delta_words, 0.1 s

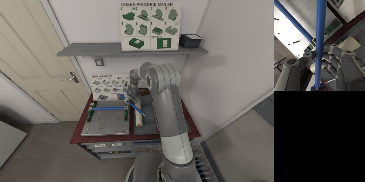R -58 663 539, -19 96 -19, 70 27 67, 18, tips 0 -22 175, 30 19 178, 0 19 178, -30 19 178. Base. Camera 816, 0 69 72, 100 0 0

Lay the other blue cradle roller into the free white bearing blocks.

R left 37 up 1 away 6 tipaway 1 ccw 9 close 15t500518492i500491497m500488496r500491497 B500500500
